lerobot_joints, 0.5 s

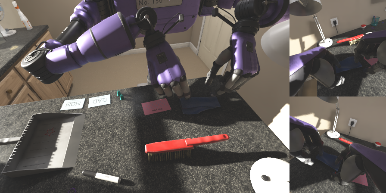R joints 80 30 -74 130 49 -90 102, 604 9 961, -6 37 -93, 100 -2 -7, 25, tips 26 46 218, 36 118 219, 4 76 130, -17 71 116, -37 68 104. L joints 85 53 -75 134 62 -75 89, 617 151 969, -10 -37 -92, -99 1 11, 24, tips 26 -46 218, 37 -118 220, 2 -76 129, -19 -71 116, -37 -69 105. Torso joints 394. Camera 1068 -201 1423, -71 5 -70, 14 99 -7
{"right_j1.pos": 80.1, "right_j2.pos": 29.6, "right_j3.pos": -73.6, "right_j4.pos": 130.2, "right_j5.pos": 49.3, "right_j6.pos": -90.1, "right_j7.pos": 102.1, "right_grip.pos": 15, "right_thumb_x.pos": 26.3, "right_thumb_y.pos": 46.1, "right_thumb_z.pos": 217.7, "right_index_x.pos": 36.1, "right_index_y.pos": 117.5, "right_index_z.pos": 219.5, "right_middle_x.pos": 3.6, "right_middle_y.pos": 76.2, "right_middle_z.pos": 129.8, "right_ring_x.pos": -17.3, "right_ring_y.pos": 70.8, "right_ring_z.pos": 115.7, "right_little_x.pos": -37.2, "right_little_y.pos": 68.2, "right_little_z.pos": 104.3, "left_j1.pos": 84.7, "left_j2.pos": 52.7, "left_j3.pos": -75.1, "left_j4.pos": 133.8, "left_j5.pos": 61.8, "left_j6.pos": -75.3, "left_j7.pos": 89.4, "left_grip.pos": 14, "left_thumb_x.pos": 26.4, "left_thumb_y.pos": -46.3, "left_thumb_z.pos": 217.5, "left_index_x.pos": 36.8, "left_index_y.pos": -117.8, "left_index_z.pos": 219.8, "left_middle_x.pos": 2.4, "left_middle_y.pos": -75.7, "left_middle_z.pos": 129.3, "left_ring_x.pos": -18.8, "left_ring_y.pos": -70.6, "left_ring_z.pos": 116.0, "left_little_x.pos": -37.4, "left_little_y.pos": -68.7, "left_little_z.pos": 104.5, "t1.pos": 393.8}

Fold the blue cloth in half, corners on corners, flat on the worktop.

{"right_j1.pos": 79.5, "right_j2.pos": 29.4, "right_j3.pos": -74.5, "right_j4.pos": 133.6, "right_j5.pos": 48.2, "right_j6.pos": -92.1, "right_j7.pos": 104.9, "right_grip.pos": 15, "right_thumb_x.pos": 26.4, "right_thumb_y.pos": 46.1, "right_thumb_z.pos": 217.7, "right_index_x.pos": 35.3, "right_index_y.pos": 117.6, "right_index_z.pos": 219.4, "right_middle_x.pos": 3.1, "right_middle_y.pos": 76.4, "right_middle_z.pos": 129.9, "right_ring_x.pos": -17.4, "right_ring_y.pos": 71.1, "right_ring_z.pos": 115.0, "right_little_x.pos": -36.7, "right_little_y.pos": 68.2, "right_little_z.pos": 104.2, "left_j1.pos": 84.6, "left_j2.pos": 52.7, "left_j3.pos": -75.1, "left_j4.pos": 133.8, "left_j5.pos": 61.7, "left_j6.pos": -75.2, "left_j7.pos": 89.5, "left_grip.pos": 15, "left_thumb_x.pos": 26.7, "left_thumb_y.pos": -46.6, "left_thumb_z.pos": 217.6, "left_index_x.pos": 35.8, "left_index_y.pos": -117.3, "left_index_z.pos": 219.7, "left_middle_x.pos": 2.3, "left_middle_y.pos": -76.2, "left_middle_z.pos": 129.7, "left_ring_x.pos": -19.0, "left_ring_y.pos": -70.7, "left_ring_z.pos": 115.9, "left_little_x.pos": -36.4, "left_little_y.pos": -68.8, "left_little_z.pos": 104.4, "t1.pos": 394.8}
